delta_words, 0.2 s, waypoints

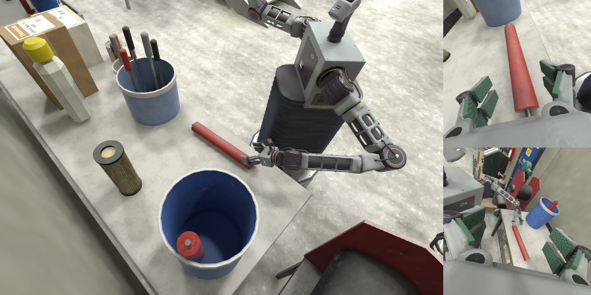R 201 426 1141, 21 42 -88, -92 -21 -32, 112. L 172 930 617, -64 57 51, 63 1 78, 90. Camera 1043, 3 82 57, 100 -4 0

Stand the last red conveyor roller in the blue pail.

R left 1 near 1 L left 13 down 40 away 9 tipaway 0
